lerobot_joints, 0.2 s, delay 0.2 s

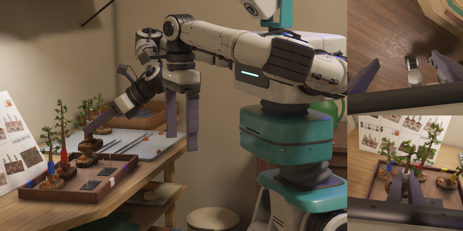R joints 101 34 -109 118 43 -100 117, 552 -230 186, 70 -44 -57, -53 -85 0, 13. L joints 106 42 -86 109 -74 99 -111, 408 166 231, 0 0 -100, 0 -100 0, 128. Torso joints 362. Base. Camera 853 1406 559, -32 -93 -20, -94 33 -2
{"right_j1.pos": 101.2, "right_j2.pos": 34.4, "right_j3.pos": -108.9, "right_j4.pos": 118.4, "right_j5.pos": 42.8, "right_j6.pos": -100.3, "right_j7.pos": 116.7, "right_grip.pos": 10, "left_j1.pos": 106.1, "left_j2.pos": 42.0, "left_j3.pos": -86.4, "left_j4.pos": 109.3, "left_j5.pos": -73.9, "left_j6.pos": 99.4, "left_j7.pos": -110.9, "left_grip.pos": 100, "t1.pos": 362.0, "forward.pos": 0.0, "left.pos": 0.0, "turn_left.pos": 0.0}

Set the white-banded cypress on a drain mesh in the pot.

{"right_j1.pos": 100.5, "right_j2.pos": 34.5, "right_j3.pos": -109.3, "right_j4.pos": 117.5, "right_j5.pos": 41.7, "right_j6.pos": -99.3, "right_j7.pos": 116.4, "right_grip.pos": 6, "left_j1.pos": 106.1, "left_j2.pos": 42.0, "left_j3.pos": -86.4, "left_j4.pos": 109.3, "left_j5.pos": -73.8, "left_j6.pos": 99.4, "left_j7.pos": -111.0, "left_grip.pos": 100, "t1.pos": 362.1, "forward.pos": 0.0, "left.pos": 0.0, "turn_left.pos": 0.0}
